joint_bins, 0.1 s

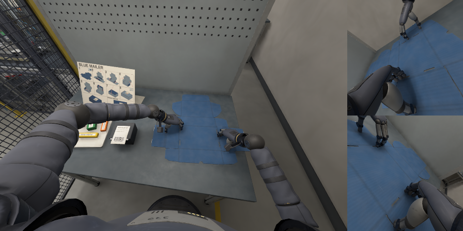R joints -1 30 -10 105 32 -61 -4, 481 -260 17, 1 0 -100, 94 34 1, 78, tips 16 1 125, 21 94 125, 4 94 125, -12 95 122, -28 96 107. L joints 70 26 -107 75 99 -26 -32, 544 38 17, 1 -1 -100, -33 95 -1, 80, tips 14 0 125, 21 -94 125, 4 -95 125, -12 -95 122, -28 -96 107. Torso joints 823. Base. Head 4 51. Camera 124 6 679, 63 5 -78, 8 -100 0

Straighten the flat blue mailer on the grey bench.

127 128 129 131 127 126 130 223 128 128 128 128 128 128 128 128 128 128 128 128 128 128 128 130 129 127 132 126 128 132 217 129 128 128 128 128 128 128 128 128 128 128 128 128 128 128 128 128 128 128 128 128
